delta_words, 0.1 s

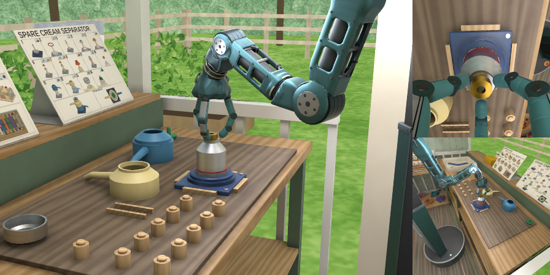R 14 338 1327, 0 100 1, 60 0 -80, 39, tips 0 -28 152, 24 14 152, -24 14 152. Base. Camera 491, 0 26 97, 100 0 0

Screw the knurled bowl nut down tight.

R right 1 tipaway 0 open 1t500501500i501500500m500500500
